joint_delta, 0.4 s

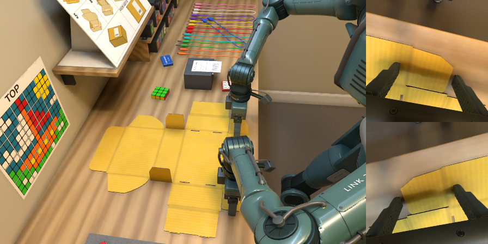R joints 69 43 -102 110 66 -70 73, 374 -155 794, 0 3 -100, 1 100 3, 88. L joints 72 39 -106 109 67 -68 77, 372 135 794, 0 -3 -100, 0 100 -3, 89. Torso joints 420. Base. Camera 379 624 1553, 17 -70 -69, -98 -18 -6

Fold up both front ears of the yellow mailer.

R498489505501501499509499 L497491507501502503507499 B500500500
